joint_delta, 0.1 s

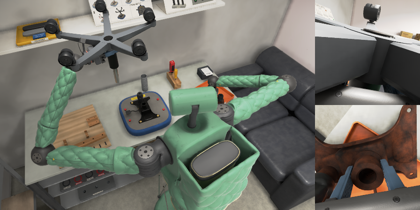R joints 76 95 -100 124 -103 70 -108, 481 -578 883, 0 0 -100, 66 75 0, 50. L joints 82 55 -33 120 143 -45 -20, 533 147 1636, -4 -100 6, -100 4 0, 49. Torso joints 728. Base. Camera -406 457 2251, 58 -34 -74, -53 -85 -3

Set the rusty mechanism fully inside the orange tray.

R499500500499501500499490 L506499498497499498503490 T501 B500500500
